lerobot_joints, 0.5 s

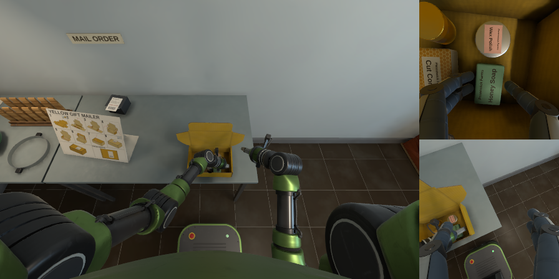R joints 4 -21 131 30 -73 94, 445 -220 310, 48 -21 -85, -34 -94 5, 126, tips 0 -72 147, 12 71 147, -12 72 148. L joints -28 14 51 46 -46 86, 487 -46 31, 17 0 -99, -2 -100 0, 51, tips 0 35 146, 12 -33 146, -12 -33 146. Torso joints 827. Base. Head 0 60. Camera 99 -1 1036, 50 0 -87, 0 -100 0
{"right_j1.pos": 4.1, "right_j2.pos": -21.5, "right_j3.pos": 130.9, "right_j4.pos": 30.2, "right_j5.pos": -73.0, "right_j6.pos": 94.0, "right_grip.pos": 100, "right_thumb_x.pos": 0.0, "right_thumb_y.pos": -72.0, "right_thumb_z.pos": 146.8, "right_index_x.pos": 11.5, "right_index_y.pos": 71.5, "right_index_z.pos": 147.4, "right_middle_x.pos": -11.5, "right_middle_y.pos": 71.8, "right_middle_z.pos": 147.6, "left_j1.pos": -27.8, "left_j2.pos": 13.6, "left_j3.pos": 50.7, "left_j4.pos": 45.8, "left_j5.pos": -46.0, "left_j6.pos": 85.7, "left_grip.pos": 40, "left_thumb_x.pos": 0.0, "left_thumb_y.pos": 34.6, "left_thumb_z.pos": 145.6, "left_index_x.pos": 11.5, "left_index_y.pos": -33.3, "left_index_z.pos": 146.5, "left_middle_x.pos": -11.5, "left_middle_y.pos": -33.5, "left_middle_z.pos": 146.3, "t1.pos": 827.1, "forward.pos": 0.0, "left.pos": 0.0, "turn_left.pos": 0.0, "pan.pos": -0.1, "tilt.pos": 60.0}

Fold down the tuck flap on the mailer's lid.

{"right_j1.pos": -12.0, "right_j2.pos": -12.8, "right_j3.pos": 125.5, "right_j4.pos": 16.0, "right_j5.pos": -83.0, "right_j6.pos": 78.6, "right_grip.pos": 89, "right_thumb_x.pos": 0.0, "right_thumb_y.pos": -65.8, "right_thumb_z.pos": 145.4, "right_index_x.pos": 11.5, "right_index_y.pos": 63.5, "right_index_z.pos": 147.0, "right_middle_x.pos": -11.5, "right_middle_y.pos": 64.0, "right_middle_z.pos": 147.2, "left_j1.pos": -25.1, "left_j2.pos": 5.4, "left_j3.pos": 77.8, "left_j4.pos": 37.8, "left_j5.pos": -63.1, "left_j6.pos": 93.4, "left_grip.pos": 35, "left_thumb_x.pos": 0.0, "left_thumb_y.pos": 30.6, "left_thumb_z.pos": 145.4, "left_index_x.pos": 11.5, "left_index_y.pos": -30.3, "left_index_z.pos": 146.5, "left_middle_x.pos": -11.5, "left_middle_y.pos": -30.5, "left_middle_z.pos": 146.3, "t1.pos": 827.1, "forward.pos": 0.0, "left.pos": 0.0, "turn_left.pos": 0.0, "pan.pos": -0.1, "tilt.pos": 60.0}
